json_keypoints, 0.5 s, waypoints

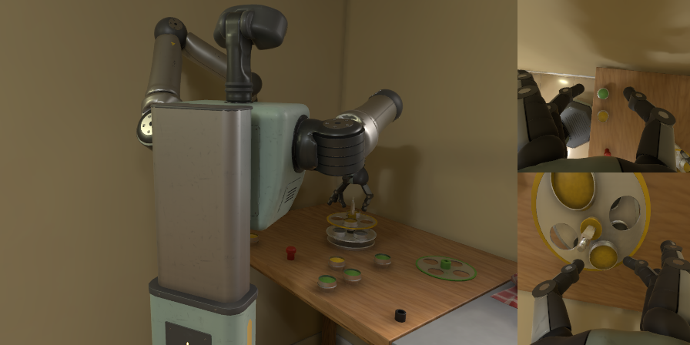R 676 -151 125, 1 1 -100, 14 99 1, 59, tips 0 -40 145, 23 86 141, 0 37 147, -23 84 142. L 498 278 299, 24 44 -87, 87 -49 0, 59, tips 0 40 145, 23 -101 131, 0 -38 147, -23 -102 129. Base. Camera -836 -468 582, 88 41 -22, 42 -91 1
{"right": {"points": [674.9, -152.6, 244.9, 670.1, -190.6, 124.5, 681.0, -112.3, 125.3], "thumb": [0.0, -39.7, 145.0], "index": [23.0, 85.8, 141.4], "middle": [0.0, 37.1, 146.6], "ring": [-23.0, 83.6, 141.9]}, "left": {"points": [469.2, 225.3, 403.3, 532.5, 258.3, 298.9, 463.1, 296.8, 299.2], "thumb": [0.0, 39.6, 144.8], "index": [23.0, -100.6, 131.0], "middle": [0.0, -37.5, 146.8], "ring": [-23.0, -102.5, 129.0]}, "base": [0.0, 0.0, 0.000]}

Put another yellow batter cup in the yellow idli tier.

{"right": {"points": [534.1, -163.7, 244.5, 547.9, -208.1, 123.9, 519.1, -116.5, 125.1], "thumb": [0.0, -47.8, 144.9], "index": [23.0, 100.4, 131.1], "middle": [0.0, 46.3, 146.6], "ring": [-23.0, 102.1, 129.5]}, "left": {"points": [468.8, 224.7, 403.6, 532.2, 257.6, 299.3, 462.5, 296.3, 299.6], "thumb": [0.0, 39.6, 145.6], "index": [23.0, -103.6, 128.0], "middle": [0.0, -37.9, 146.8], "ring": [-23.0, -102.1, 129.4]}, "base": [0.0, -0.1, 0.000]}
